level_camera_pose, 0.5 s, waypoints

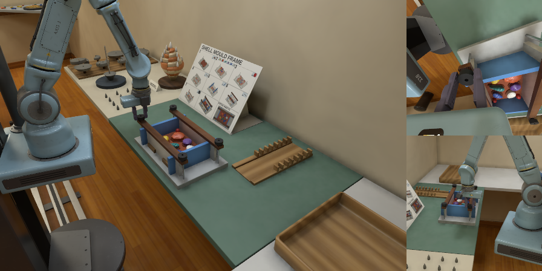R -228 539 974, -2 100 1, 89 1 46, 28. Base. Camera 657, 0 55 84, 100 0 0
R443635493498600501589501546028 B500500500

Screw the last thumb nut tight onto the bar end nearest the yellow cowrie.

R443635492498600501600502509000
